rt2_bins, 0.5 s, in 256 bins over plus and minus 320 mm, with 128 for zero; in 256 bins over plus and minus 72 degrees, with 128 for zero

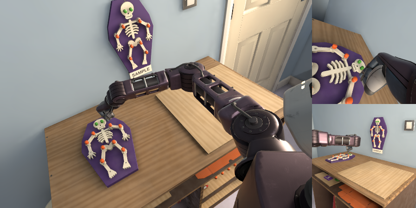R 561 -401 73, 5 -1 -100, 95 -31 5, 0, tips 18 38 68, 14 42 105, 5 37 62, -8 34 56, -19 33 51. Base. Camera 219 83 640, 17 -70 -69, -99 -11 -13

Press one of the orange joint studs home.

0 127 128 117 128 119 123 255 128 128 128 128 128 128 128 128 128 128 128 128 128 128 128 128 128 128
